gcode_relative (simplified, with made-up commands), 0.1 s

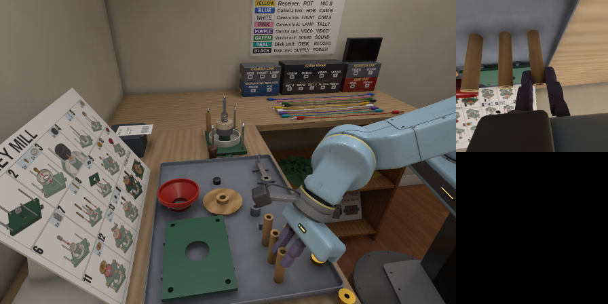R 644 401 76, 43 21 -88, -45 89 0, 17. Camera 710 713 451, 8 -86 -50, -100 -9 0

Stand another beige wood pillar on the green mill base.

G91 G1 X0.1 Y0.0 Z11.5 A0.0 B0.0 C0.0 S13.5
